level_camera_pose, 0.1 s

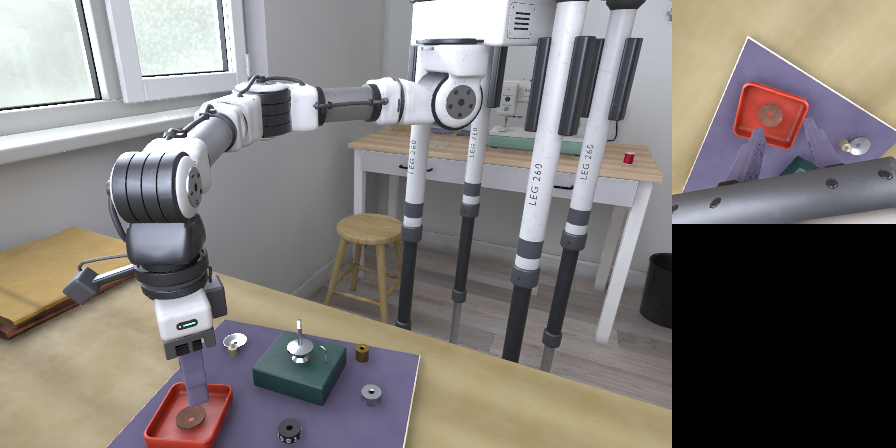R -162 343 381, 1 100 0, -45 0 89, 45. Camera 399, 0 38 92, 100 0 0
R459586345501600500455500589045

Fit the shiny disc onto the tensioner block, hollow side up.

R461585357501600500435500576045
